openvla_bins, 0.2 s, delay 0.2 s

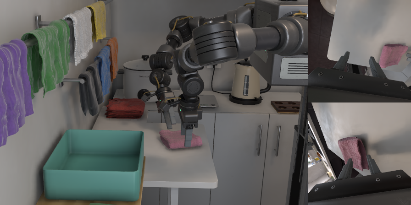R 70 87 1714, 22 90 -37, -26 42 87, 42. L 106 118 1413, -3 87 49, -12 -49 86, 60. Base. Camera 645, 1 -95 -30

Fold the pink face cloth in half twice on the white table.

128 134 130 118 129 123 97 128 128 128 128 128 128 138 128 128 128
